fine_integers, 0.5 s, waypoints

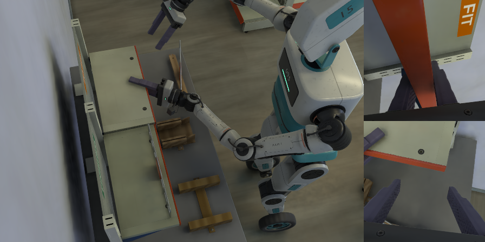R 600 -337 1092, 55 22 -80, 27 -96 -8, 86. L 707 -167 1029, 91 -40 8, -9 -1 100, 25. Base. Camera 637 831 2341, -7 -52 -85, -99 10 2
59950,-33727,109166,-28174,-3449,-9102,8636,70671,-16673,102858,13354,8215,9633,2471,0,0,0

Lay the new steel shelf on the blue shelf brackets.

51221,-33969,100176,-29444,-205,-7525,8636,70556,-16654,103056,13284,8061,9767,1160,13,4,2
